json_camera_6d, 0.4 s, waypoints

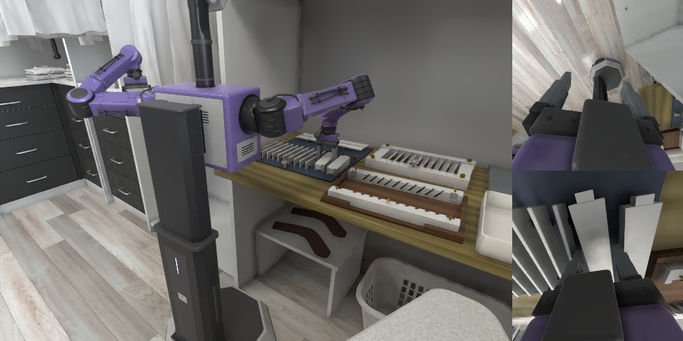R 326 -57 1320, 3 92 40, 84 20 -51, 58. L -547 -314 1335, 2 92 40, 96 -13 24, 94. Base. Camera 528, -2 -92 -40
{"right": {"position": [0.326, -0.057, 1.320], "rotation": [0.546, -0.350, 0.762, 0.838, 0.199, -0.509], "gripper": 0.058}, "left": {"position": [-0.547, -0.314, 1.335], "rotation": [-0.269, -0.379, 0.885, 0.963, -0.126, 0.239], "gripper": 0.094}, "base": [0.000, 0.000, 0.000]}

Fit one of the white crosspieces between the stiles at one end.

{"right": {"position": [0.327, -0.058, 1.320], "rotation": [0.546, -0.350, 0.762, 0.838, 0.200, -0.509], "gripper": 0.034}, "left": {"position": [-0.547, -0.314, 1.335], "rotation": [-0.270, -0.380, 0.885, 0.963, -0.126, 0.239], "gripper": 0.094}, "base": [0.000, 0.000, 0.000]}
